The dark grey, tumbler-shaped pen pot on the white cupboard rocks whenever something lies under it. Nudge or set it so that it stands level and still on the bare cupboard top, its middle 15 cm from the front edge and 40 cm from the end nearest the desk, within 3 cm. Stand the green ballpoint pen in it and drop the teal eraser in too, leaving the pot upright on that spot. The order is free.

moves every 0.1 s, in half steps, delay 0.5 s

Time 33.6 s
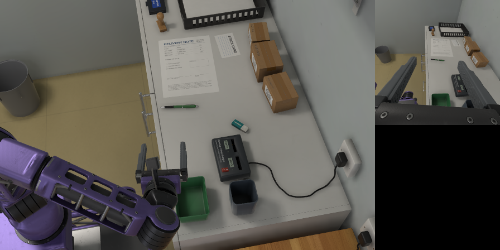C556 R474720383497536593600499504080e397673352

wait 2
Re495502484
Re490504475
Re491504473
Re491504473
R500502500e489506468
Re490510465
Re489512460
R502500499e489514455
Re488516450
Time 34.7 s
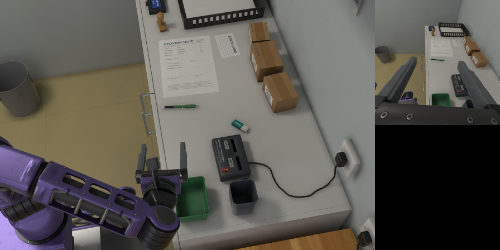C556 R474720383496536593600499504080e395673348

Re489520448
Re489526442
Re491530438
R500500500e494534438
Re495540437
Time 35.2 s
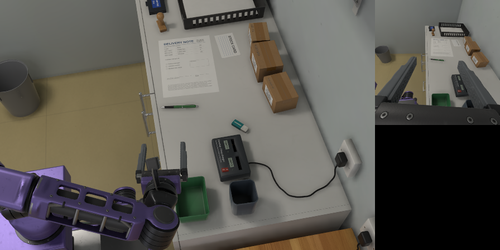C556 R474720383497536593600499504080e392676338

Re499544439
R506510508498504501464e499534454
R519526526498514501500e496510485
R529544549497526500500e487488513
R540560565494540499500e478474530
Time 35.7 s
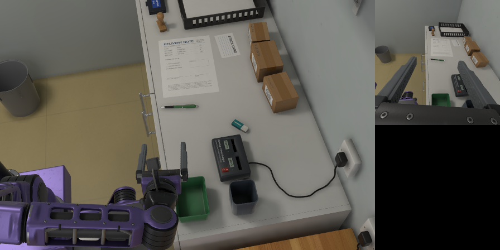C556 R474720383497536593600499504080e389683322

R548568572493550501500e479470538
R549572571493554501500
R549574571494556502500
R550574568493556503500
R547572565493554503500
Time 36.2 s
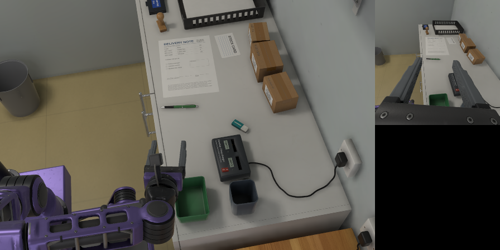C556 R478725389506537593600499494051e388689314

R542568561494550505500
R538568557494548505500e623560470
R538568560494550505500e641554512
R541566564497552505500
R539566564497550505500
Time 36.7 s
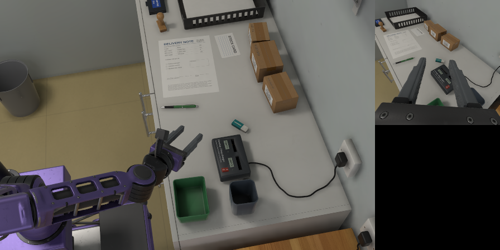C556 R491745409547543577585500448044e389684321

R537564562497550505500
R537566562497552505500
R537568562498552507500
R536570564499552506500
R534572565499554506500
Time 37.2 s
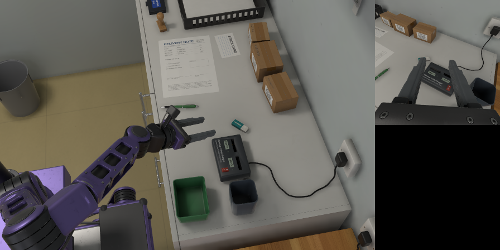C556 R502763425574550546553500415044e422697322

R534574568501554507500e558590648
R533574566501552507500e542600644
R533574563501552507500
R532574562502550506500
R526566548504538505500
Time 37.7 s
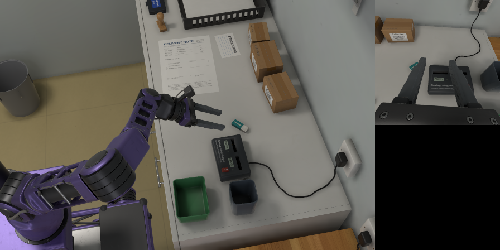C556 R512781442583555507508501400044e450706360

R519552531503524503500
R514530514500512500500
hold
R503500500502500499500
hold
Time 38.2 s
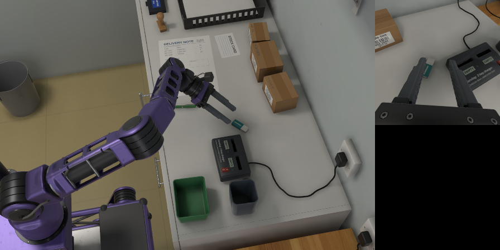C556 R522802460573561468460500408044e459733399

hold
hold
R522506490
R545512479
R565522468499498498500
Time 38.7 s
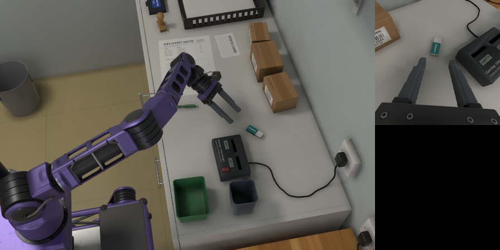C556 R524809464568562460449500414044e457742409

R570528466
R560532469499498498500
R544532478
R527526486
R513520494
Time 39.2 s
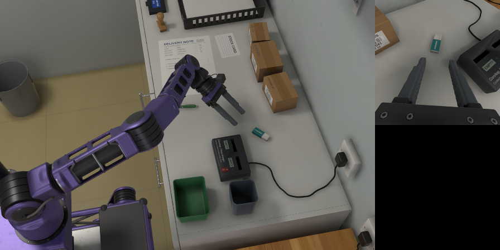C556 R529811461568562460449500414044e457744408

R504510499
R502504499
hold
R500500500
R500496500
